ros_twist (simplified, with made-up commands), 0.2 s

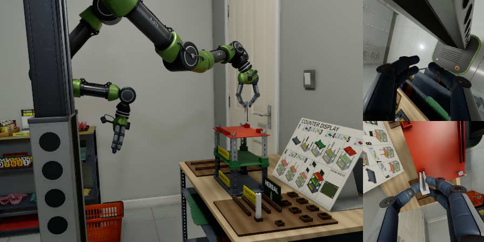R 656 153 346, -6 -2 -100, -98 21 5, 5, tips 0 -12 145, 12 12 147, -12 9 146. L 75 132 196, -21 -64 -74, -24 77 -59, 17, tips 0 18 145, 12 -16 146, -12 -16 146. Base. Camera 107 -1148 474, 19 97 -14, 98 -19 -3

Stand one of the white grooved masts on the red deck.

right_twist: {linear: {x: 0.000, y: -0.002, z: 0.000}, angular: {x: 0.00, y: 0.00, z: 0.00}}
right_gripper: {position: 0.000}
right_thumb: {thumb_x: 0.000, thumb_y: 0.000, thumb_z: 0.000}
right_index: {index_x: 0.000, index_y: 0.000, index_z: 0.000}
right_middle: {middle_x: 0.000, middle_y: 0.000, middle_z: 0.000}
left_twist: {linear: {x: 0.000, y: 0.000, z: 0.000}, angular: {x: 0.00, y: 0.00, z: 0.00}}
left_gripper: {position: 0.017}
left_thumb: {thumb_x: 0.000, thumb_y: 0.000, thumb_z: 0.000}
left_index: {index_x: 0.000, index_y: 0.000, index_z: 0.000}
left_middle: {middle_x: 0.000, middle_y: 0.000, middle_z: 0.000}
cmd_vel: {linear: {x: 0.000, y: 0.000}, angular: {z: 0.00}}
